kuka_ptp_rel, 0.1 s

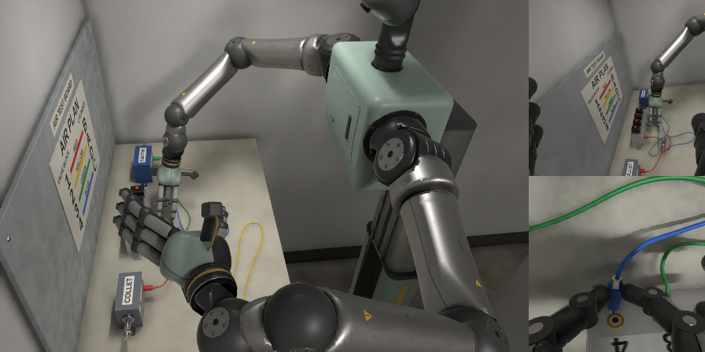R joints 74 46 -106 83 -46 -10 28, 594 -279 932, 24 12 -96, -12 99 10, 7, tips 0 -14 144, 23 77 145, 0 11 146, -23 78 145. L joints 28 79 2 93 -59 62 130, 511 359 1484, 28 -96 -10, -91 -23 -34, 126, tips 0 76 145, 23 -74 147, 0 -74 147, -23 -74 147. Torso joints 937. Base. Camera 472 839 1939, -15 -76 -63, -99 15 5

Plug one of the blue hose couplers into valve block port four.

R: PTP_REL {A1 0.00, A2 -0.41, A3 0.07, A4 -0.40, A5 -0.10, A6 0.07, A7 0.07}
R: GRIP(0.0)
L: PTP_REL {A1 0.05, A2 0.02, A3 -0.09, A4 -0.03, A5 0.03, A6 0.03, A7 0.00}
